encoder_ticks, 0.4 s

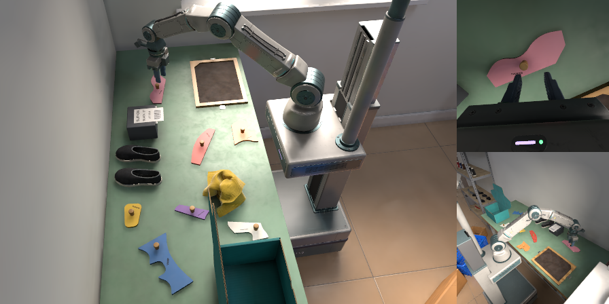R joints 24 51 -15 71 14 60 -12, 593 -344 863, -1 0 -100, -48 -88 0, 40. Torso joints 474. Base. Camera 535 1014 1936, -12 -63 -77, -99 16 1
2326,2633,1875,2853,2203,2730,1909,40,474,0,0,2048

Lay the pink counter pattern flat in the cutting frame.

2308,2692,1867,2818,2228,2707,2001,0,474,0,0,2048
